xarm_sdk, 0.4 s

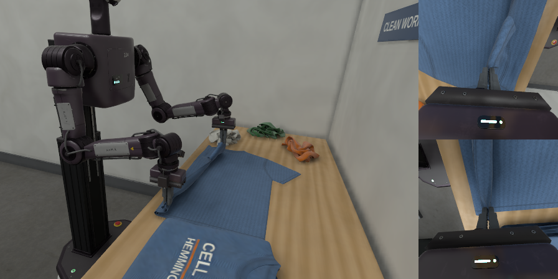R 460 -252 854, 0 0 -100, 100 0 0, 3. L 538 247 908, 6 0 -100, -100 0 -6, 4. Base. Camera 768 -939 1372, -23 91 -36, 96 27 7
right.set_servo_cartesian([460.4, -252.3, 854.1, -179.7, -0.1, 89.8])
right.set_gripper_position(26)
left.set_servo_cartesian([538.3, 247.3, 908.2, -176.7, -0.1, -90.2])
left.set_gripper_position(27)
base.move(0.0, 0.0, 0.0)

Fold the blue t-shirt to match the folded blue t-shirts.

right.set_servo_cartesian([469.7, -252.4, 843.7, -179.8, -0.1, 89.8])
right.set_gripper_position(0)
left.set_servo_cartesian([572.5, 247.3, 872.1, -179.5, -0.1, -90.2])
left.set_gripper_position(0)
base.move(-0.1, 0.2, 0.0)
